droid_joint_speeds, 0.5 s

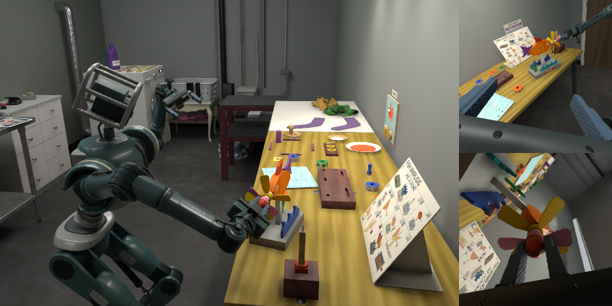R joints -57 139 17 67 55 77 93, 593 -262 178, 32 95 0, -79 27 55, 26. L joints -19 70 92 126 -47 83 -28, 253 327 341, 69 -67 -27, -71 -55 -44, 110. Torso joints 246. Base. Camera 642 -1354 709, -12 94 -32, 99 12 -3

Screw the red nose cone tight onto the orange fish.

[-0.01, -0.02, 0.04, -0.01, -0.04, -0.01, 1.12, 0.63, 0.00, 0.00, 0.00, 0.00, 0.00, 0.00, 0.00, 0.00, 0.000, 0.000, 0.000, 0.000]
